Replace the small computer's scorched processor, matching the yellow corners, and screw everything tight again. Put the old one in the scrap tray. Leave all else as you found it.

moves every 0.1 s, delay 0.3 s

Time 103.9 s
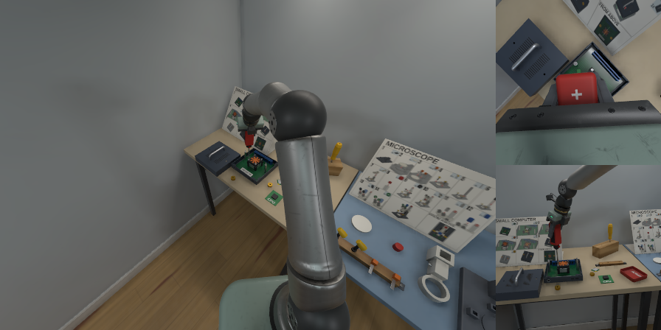C546 R501628429494590543599500514042e521541322 E495546

R540498498500503500500
R547498498500504500500
R551499498500505500500
R552498498500504500500
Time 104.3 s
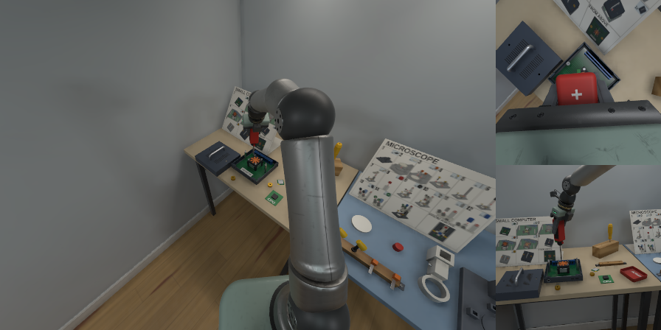C546 R509625429496590543599499511042e524539320 E495546

R552499497500504500500
R552499497500505500500
R551498498500505500500
R551498498500505500500
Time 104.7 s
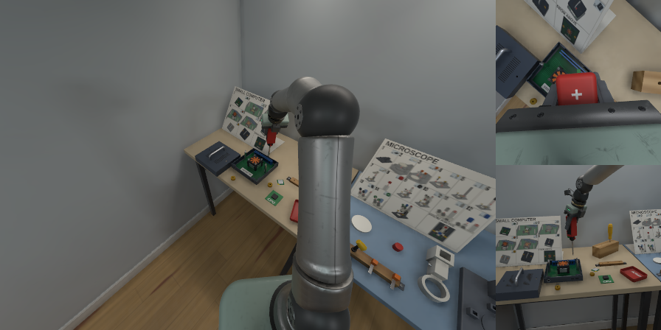C546 R530624428498590544600500505042e533537319 E495546

R552499498501504500500
R552499498501504500500
R552498497500505500500
R551498497500505499500
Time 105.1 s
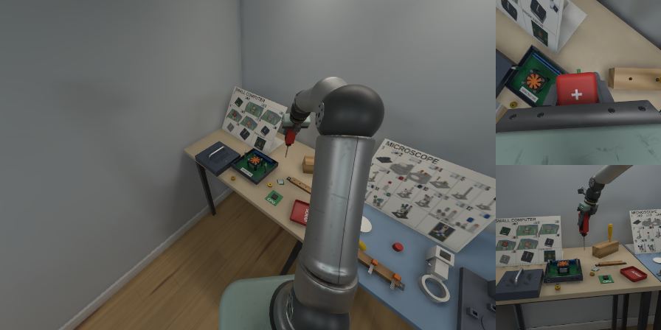C546 R553624427501590544600500498042e542537318 E495546

R548498498500504499500
R543498498500504500500
R532499498
R520499499501502500500
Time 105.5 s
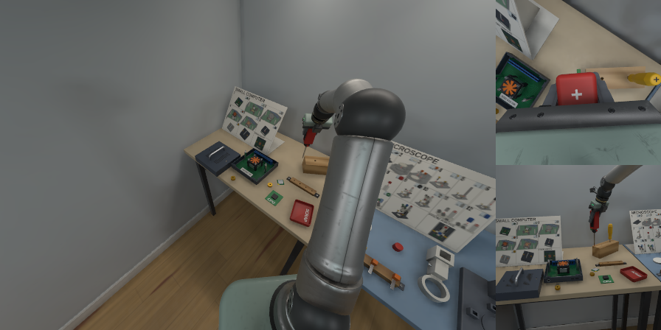C546 R573624426504590544600500492042e551539318 E495546

R509499500
hold
hold
R500508499499500500500
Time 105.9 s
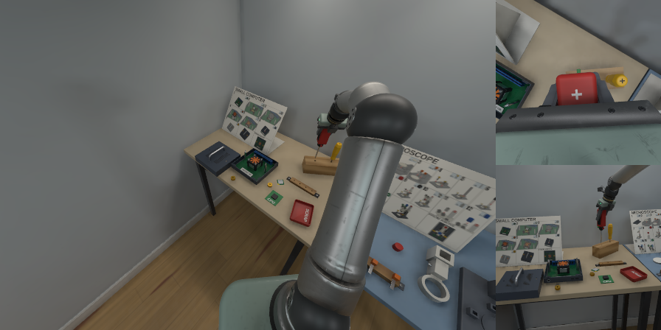C546 R591623425506590544599500487042e557541319 E495546

R500518498
R500525499
R500526499
R500528499500499500500
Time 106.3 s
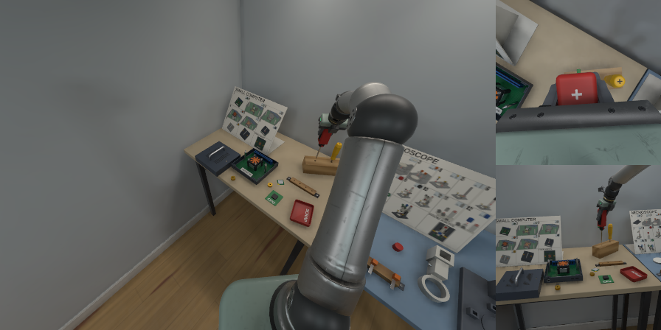C546 R591624425506589544599500486042e557542320 E495546

R500525500
R500519499
R500512499
R500505500
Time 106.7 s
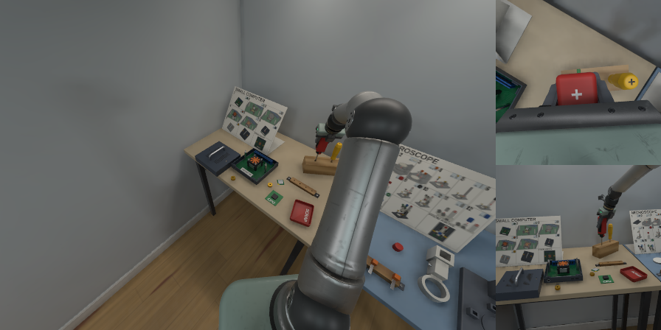C546 R591637425506590544599500487042e559545323 E495546

hold
hold
R500500500500500500524
hold
